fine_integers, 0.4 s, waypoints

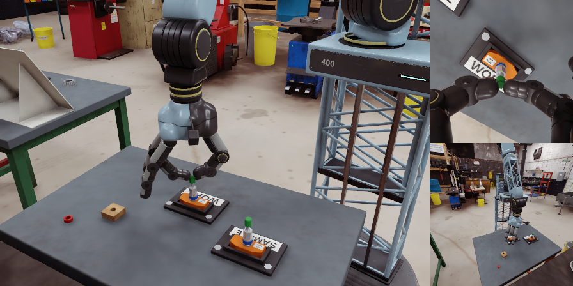R 608 -124 932, -1 0 -100, 75 -66 -1, 5, tips 0 -16 158, 30 94 176, 0 12 160, -30 94 176. Camera 1070 360 1353, -66 -60 -46, -66 75 -2
60828,-12414,93172,-28565,-12871,166,477,0,-1576,15765,3034,9445,17613,0,1231,15955,-3034,9431,17649

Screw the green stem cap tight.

60758,-12497,93052,-31288,1247,107,0,0,-1088,15484,3034,9432,17617,0,515,15585,-3034,9421,17656
